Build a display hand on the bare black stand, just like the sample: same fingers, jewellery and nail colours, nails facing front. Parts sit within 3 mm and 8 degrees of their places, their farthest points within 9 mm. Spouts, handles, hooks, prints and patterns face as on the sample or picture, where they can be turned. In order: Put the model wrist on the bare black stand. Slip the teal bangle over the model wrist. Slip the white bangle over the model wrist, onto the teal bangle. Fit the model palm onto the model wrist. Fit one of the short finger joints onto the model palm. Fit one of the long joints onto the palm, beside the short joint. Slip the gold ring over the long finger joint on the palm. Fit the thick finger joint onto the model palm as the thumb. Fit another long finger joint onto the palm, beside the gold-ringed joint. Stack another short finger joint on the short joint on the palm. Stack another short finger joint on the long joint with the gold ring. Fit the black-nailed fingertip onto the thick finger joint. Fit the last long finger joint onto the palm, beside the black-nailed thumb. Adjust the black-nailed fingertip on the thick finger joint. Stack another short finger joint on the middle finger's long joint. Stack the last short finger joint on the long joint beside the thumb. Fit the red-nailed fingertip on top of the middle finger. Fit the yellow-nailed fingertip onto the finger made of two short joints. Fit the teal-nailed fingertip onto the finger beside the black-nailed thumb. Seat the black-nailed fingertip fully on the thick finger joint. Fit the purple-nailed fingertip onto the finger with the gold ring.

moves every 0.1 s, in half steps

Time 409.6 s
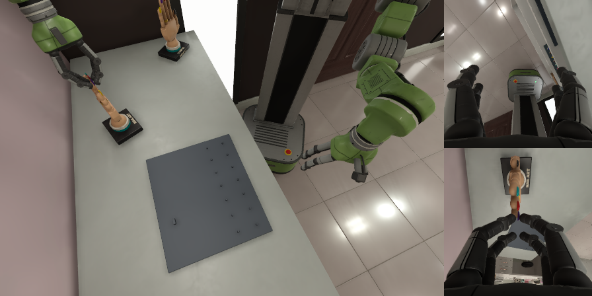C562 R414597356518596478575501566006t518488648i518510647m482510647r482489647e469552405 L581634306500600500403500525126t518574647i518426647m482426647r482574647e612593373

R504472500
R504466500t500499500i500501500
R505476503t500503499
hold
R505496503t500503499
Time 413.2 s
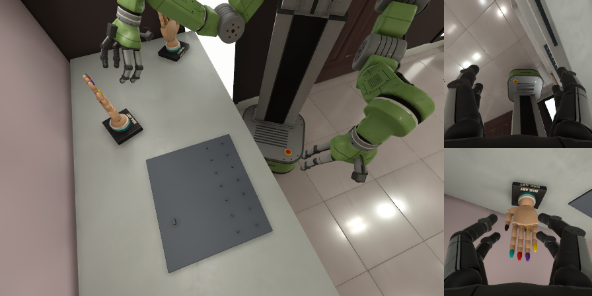C562 R422611380454582466571510430068t519458647i518542646m482542647r482458647e509602428 L581634306500600500403500525126t518574647i518426647m482426647r482574647e612593373

R489522496488534493500
R485516494488532493500
R490508494491522495500
R495504497497512498500
hold
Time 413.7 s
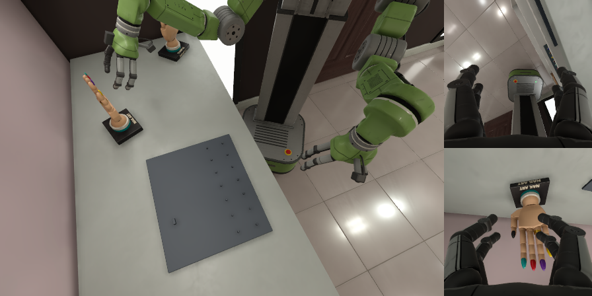C562 R418615379451582470553501415068t519458647i518542646m482542647r482458647e509603427 L580634306500600500403500525126t518574647i518426647m482426647r482574647e612593373

hold
R503498502
hold
hold
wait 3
R506496501t500494500i500506500m500506500r500494500
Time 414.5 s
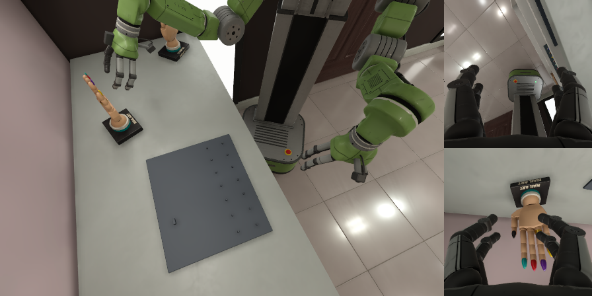C562 R418615379451582470553501415068t519458647i518542646m482542647r482458647e509603427 L581634306500600500403500525126t518574647i518426647m482426647r482574647e612593373

R510498503t500489500i500511500m500511500r500489500
R514498504t500484500i500516500m500516500r500484500
R514498504t500483500i500518500m500518500r500482500
R512498503t500481500i500519500m500519500r500482500
R508498502t500486500i500517499m500517499r500483499
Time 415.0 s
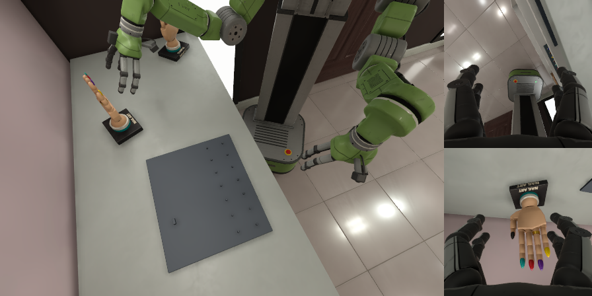C562 R421615379451582470553501415117t519433647i518566647m482566647r482434647e511603428 L581634306500600500403500525126t518574647i518426647m482426647r482574647e612593373

hold
R503498502t499494500i500505500
Rt499497500m500501500
hold
hold
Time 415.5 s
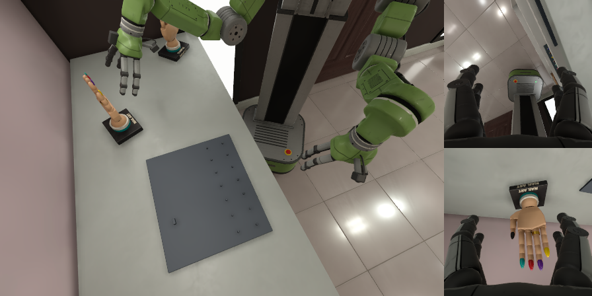C562 R421615379451582470553501415126t518425647i518574647m482574646r482426646e511604428 L581634306500600500403500525126t518574647i518426647m482426647r482574647e612593373

Rt500501500
hold
hold
hold
hold
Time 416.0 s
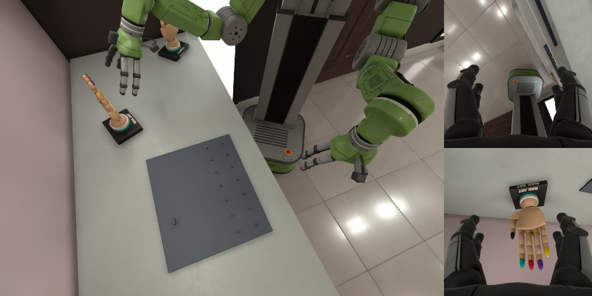C562 R421615379451582470553501415126t518426647i518574647m482574646r482426646e511604428 L581634306500600500403500525126t518574647i518426647m482426647r482574647e612593373

hold
hold
hold
hold
hold
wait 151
done
